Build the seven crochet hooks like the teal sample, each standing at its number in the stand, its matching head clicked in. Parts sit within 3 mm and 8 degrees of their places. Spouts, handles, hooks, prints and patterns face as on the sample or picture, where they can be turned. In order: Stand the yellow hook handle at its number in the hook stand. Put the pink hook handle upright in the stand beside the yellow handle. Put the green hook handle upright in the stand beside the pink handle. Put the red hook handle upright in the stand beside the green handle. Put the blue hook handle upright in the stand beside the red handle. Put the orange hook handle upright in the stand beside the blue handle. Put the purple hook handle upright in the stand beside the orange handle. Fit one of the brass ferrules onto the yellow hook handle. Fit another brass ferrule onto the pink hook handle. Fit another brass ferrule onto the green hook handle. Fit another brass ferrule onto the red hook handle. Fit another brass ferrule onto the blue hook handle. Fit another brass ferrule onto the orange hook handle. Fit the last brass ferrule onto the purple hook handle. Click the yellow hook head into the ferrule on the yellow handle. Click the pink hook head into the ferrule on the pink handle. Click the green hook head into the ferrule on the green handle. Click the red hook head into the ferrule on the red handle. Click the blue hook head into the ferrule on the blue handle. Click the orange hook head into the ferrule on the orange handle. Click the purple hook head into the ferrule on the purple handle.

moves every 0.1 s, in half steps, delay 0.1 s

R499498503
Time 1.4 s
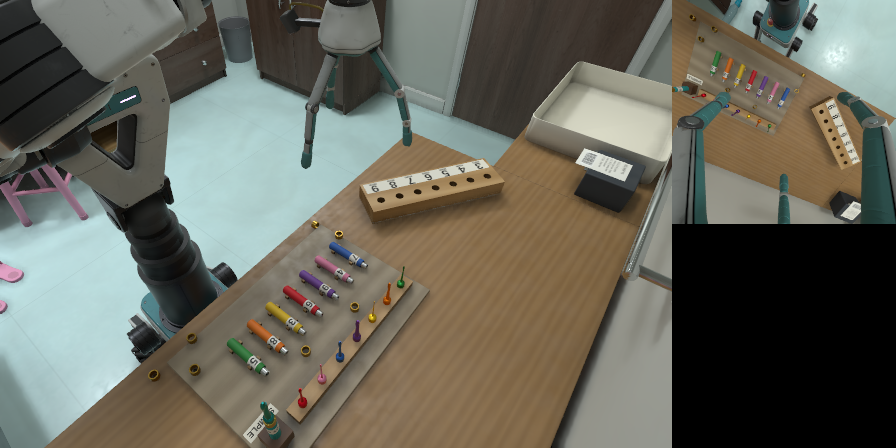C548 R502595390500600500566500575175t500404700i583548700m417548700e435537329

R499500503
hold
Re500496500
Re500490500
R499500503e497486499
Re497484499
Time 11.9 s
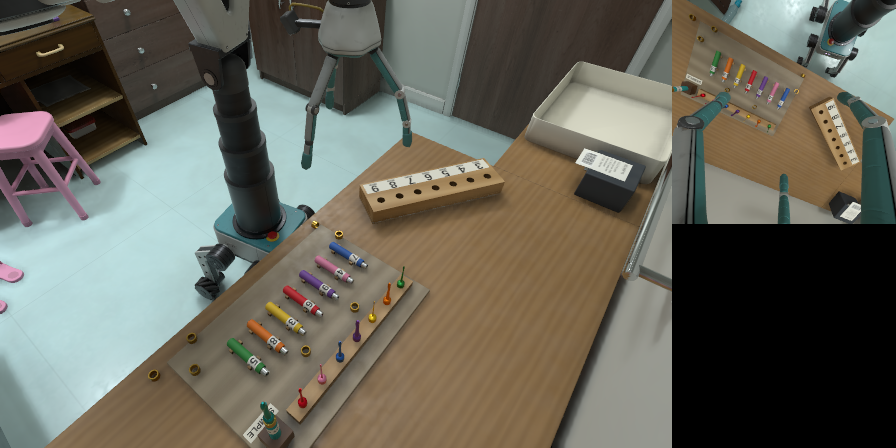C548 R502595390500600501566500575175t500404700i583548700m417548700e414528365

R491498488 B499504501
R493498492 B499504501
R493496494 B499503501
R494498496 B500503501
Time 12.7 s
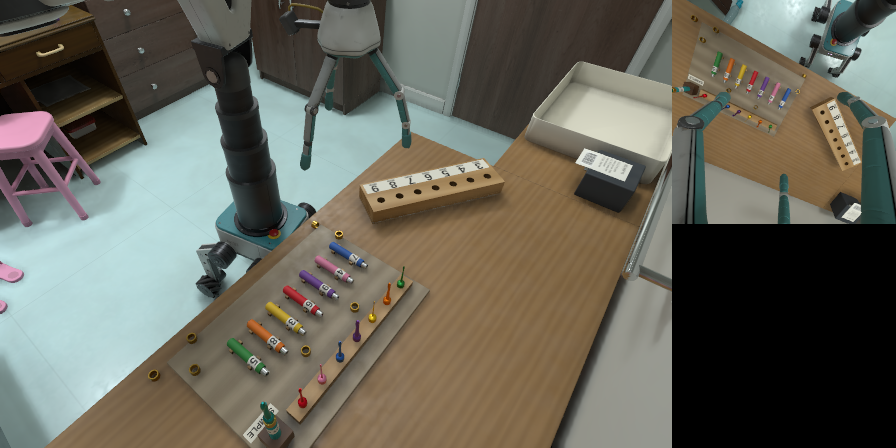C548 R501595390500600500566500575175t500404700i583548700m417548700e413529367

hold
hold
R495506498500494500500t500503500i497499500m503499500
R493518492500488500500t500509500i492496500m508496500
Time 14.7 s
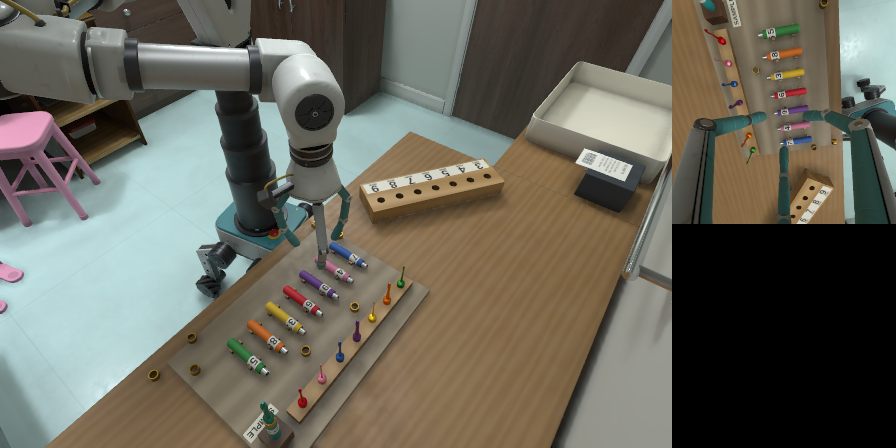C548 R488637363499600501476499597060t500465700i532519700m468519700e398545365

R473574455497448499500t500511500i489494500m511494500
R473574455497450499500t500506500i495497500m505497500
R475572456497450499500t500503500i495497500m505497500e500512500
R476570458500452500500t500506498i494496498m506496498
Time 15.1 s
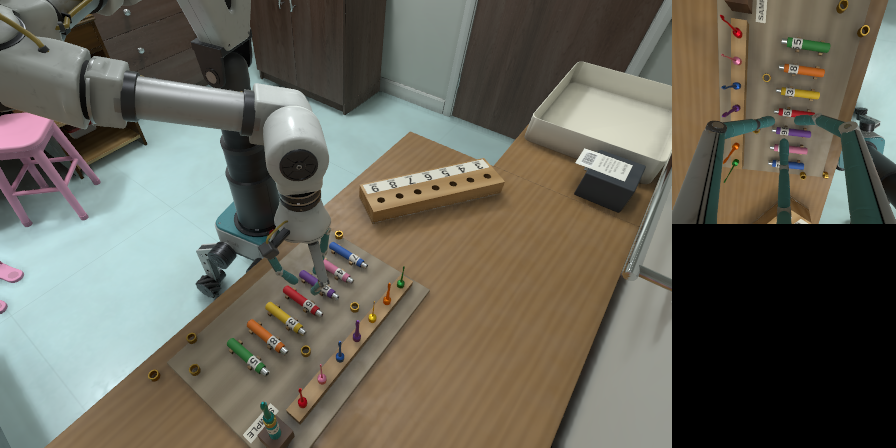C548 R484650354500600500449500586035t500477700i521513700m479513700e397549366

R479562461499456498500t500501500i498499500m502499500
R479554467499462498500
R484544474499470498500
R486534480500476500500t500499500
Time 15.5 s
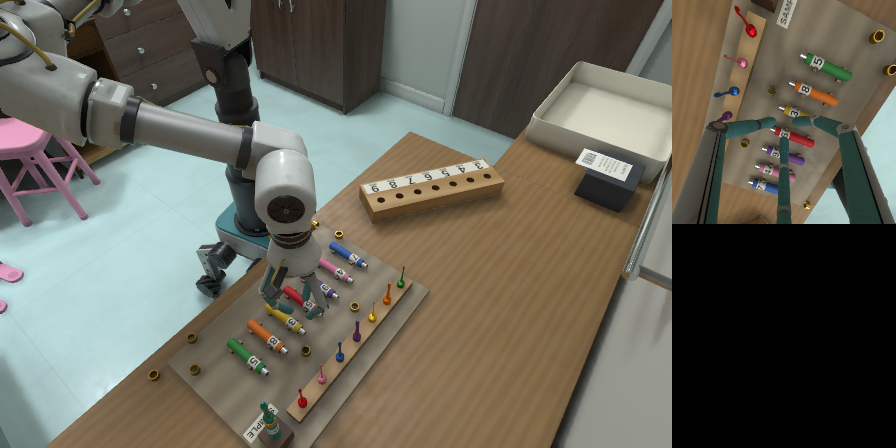C548 R480661348500600500429500571029t500479700i518511700m482511700e397551366

R490526484498482501500
R492516490498486501500
R494508496
hold
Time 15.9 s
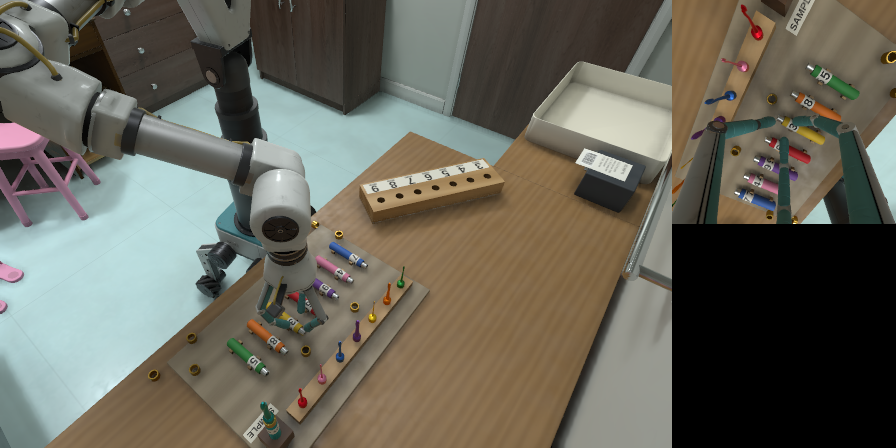C548 R479666345500600500422500563030t500478700i519511700m481511700e398552366

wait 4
R500496504
R500494506
hold
hold
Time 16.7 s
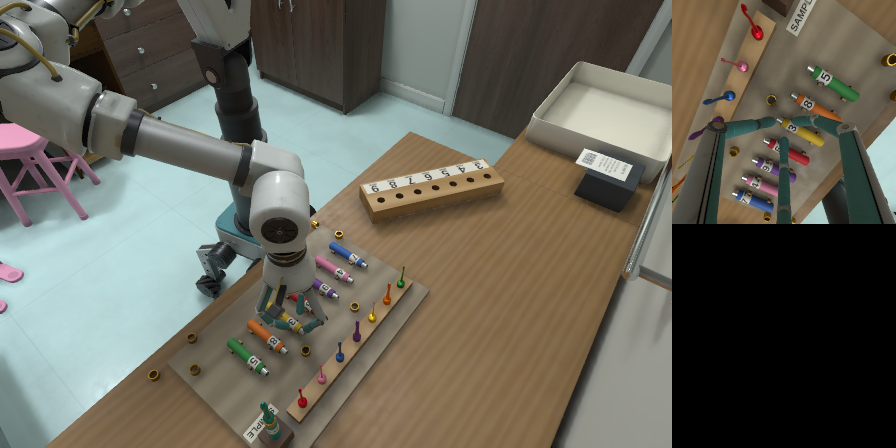C548 R478666344500600500422500562030t500478700i519511700m481511700e398552366

hold
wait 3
R499508503
R499520503
R499532503
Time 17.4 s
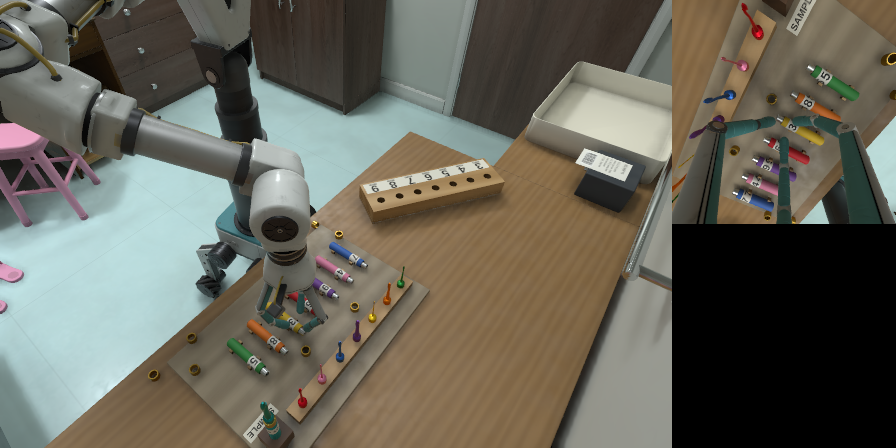C548 R478666345500600500422500562030t500478700i519511700m481511700e398552366

R501536502499500498500
R499530503
R499522503
R500510504
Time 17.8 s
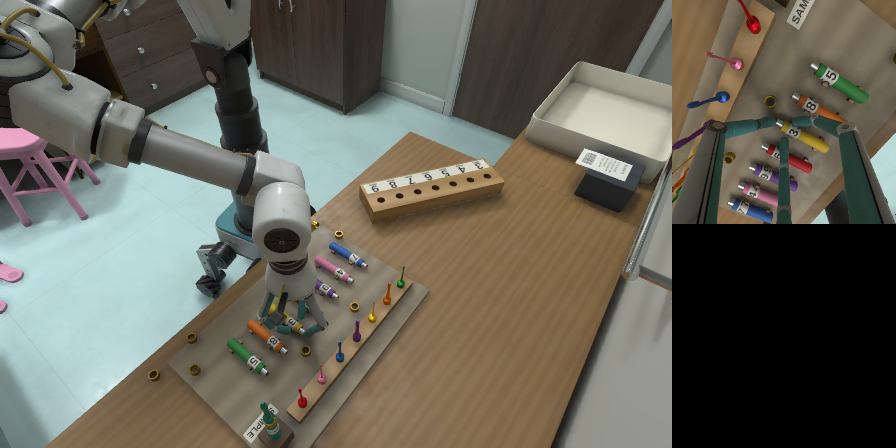C548 R478672345500600500422500562030t500478700i519511700m481511700e400554365

hold
hold
R499498503
hold
hold
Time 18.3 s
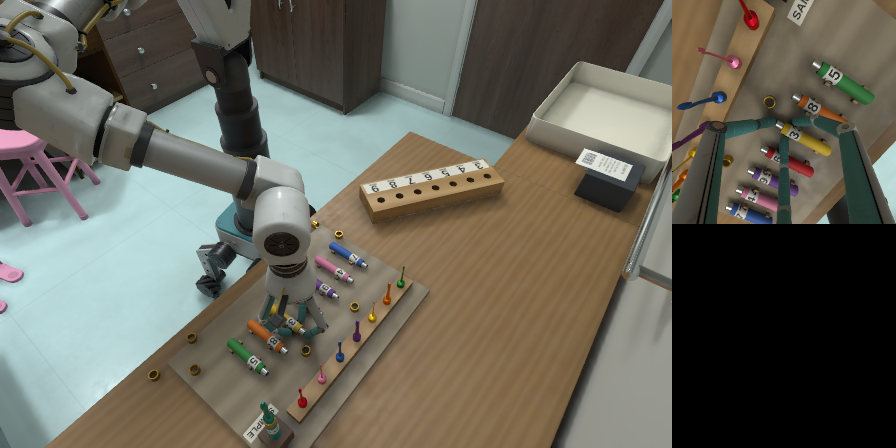C548 R478673345500600500422500562030t500478700i519511700m481511700e400555365

hold
Rt500504500i495497500m505497500
hold
Ri494497500m505497500
Ri494497500m506497500
Ri494496500m506496500
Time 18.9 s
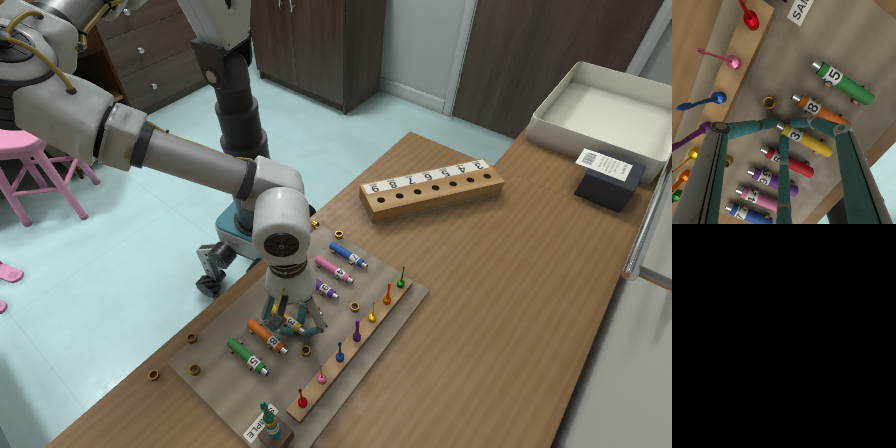C548 R478674345500600500422500562021t500482700i514509700m485509700e400555365

Rt500502499i493496499m506496499
Ri491495497m508495498
Rt500504499i489495497m511496497
Rt500505499i489496496
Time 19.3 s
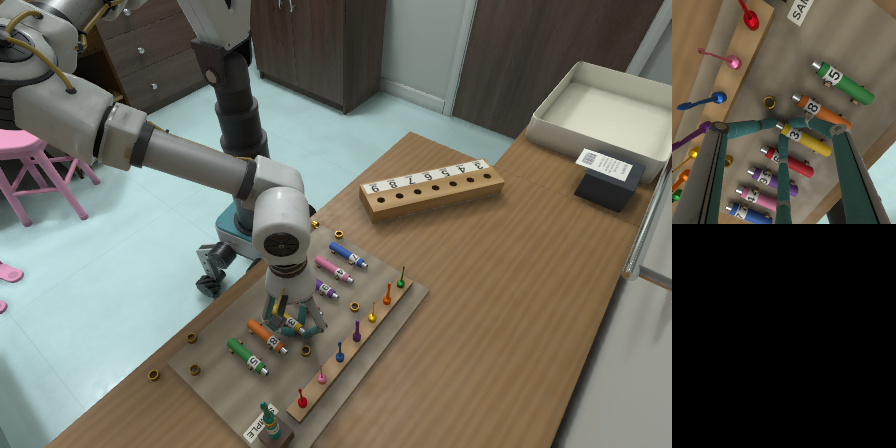C548 R478673345500600500422500562019t500481700i513507701m486506701e400555365

Rt500506499i488497496m512498496
hold
hold
R499486503
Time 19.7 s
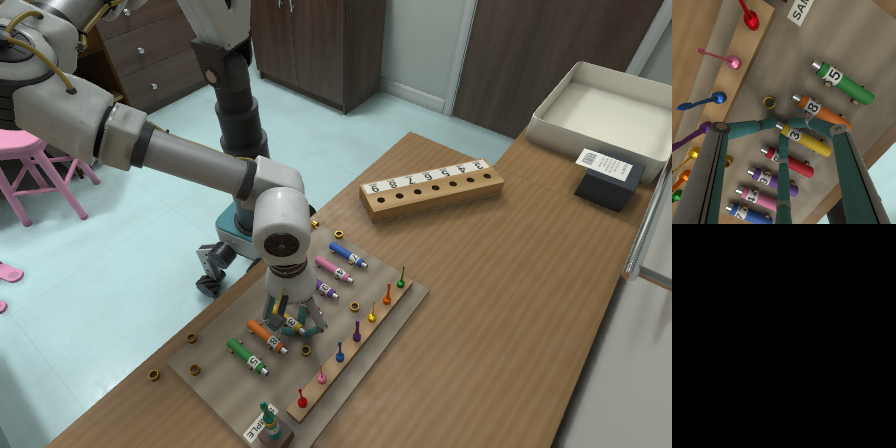C548 R478673345500600500422500562018t500482700i513507701m487507701e400555365

R500472504
R503450508496500495500
R509434518491500488500
R529424538485500482500
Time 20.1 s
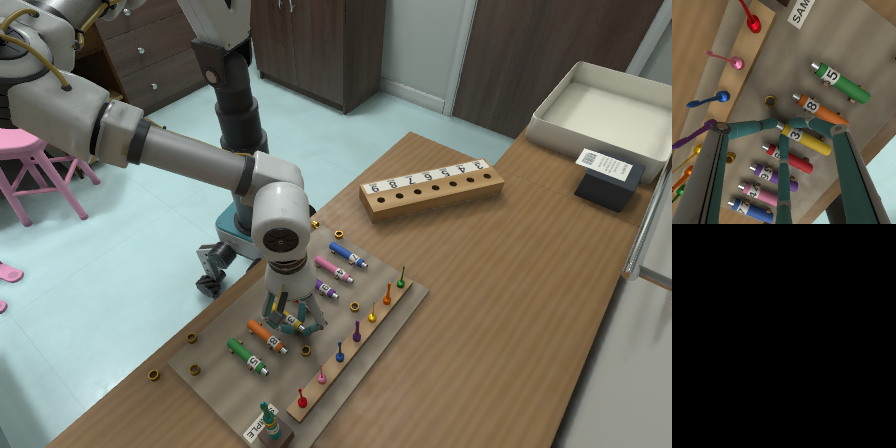C548 R479670345501600499422501562018t500483700i513507701m487507701e399554366

R552424560478500476500
R572438580477500472500e484490502
R585454592476500470500e508498499
R592468598476500470500
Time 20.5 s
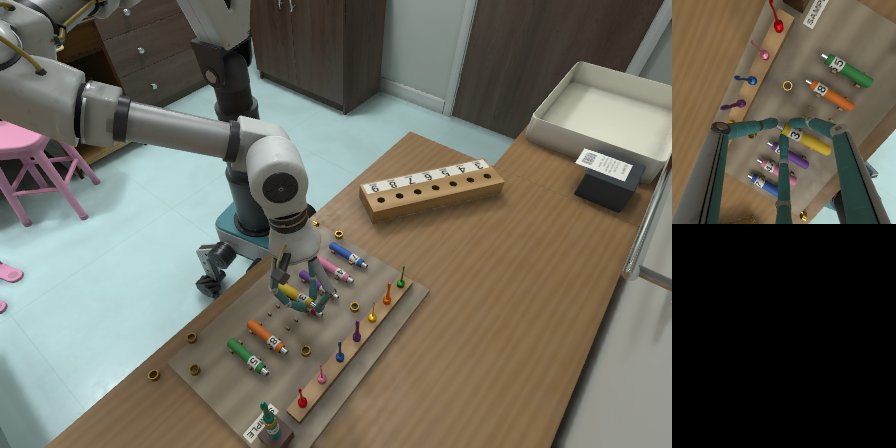C548 R486659352513599489423517561018t500483700i513507701m487507701e392552366

R595476601476500470500
R593480602476500470500
R595480601476500468500
R595480601476500468500
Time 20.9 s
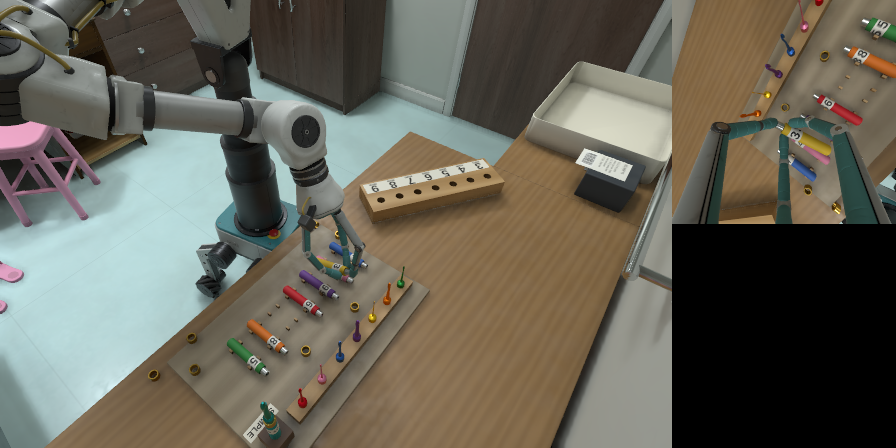C548 R501654365527594477427535558018t500483700i513507701m487507701e399554366

R595480601476500468500e594534502
R594480600476500470500
R594482600476500470500
R594482600476500468500
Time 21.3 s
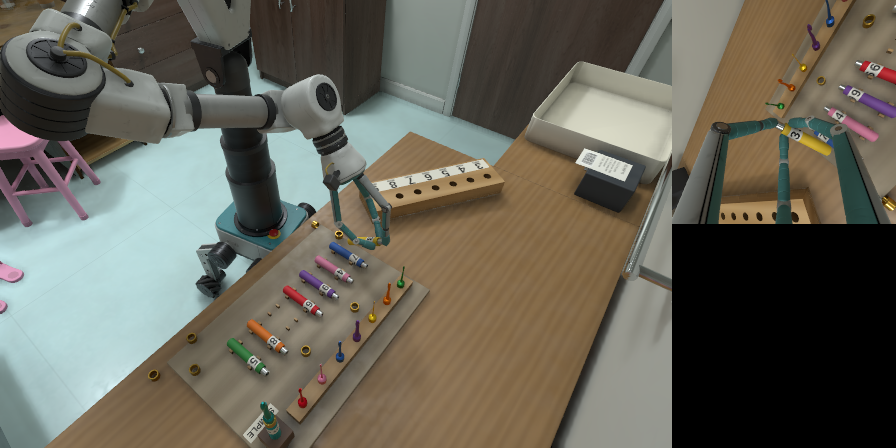C548 R519650383544582463436557551018t500483700i513507701m487507701e414559366

R594484600476500468500
R596482599476500468500
R596482599476500468500e626556554
R596482599476500470500e626554564
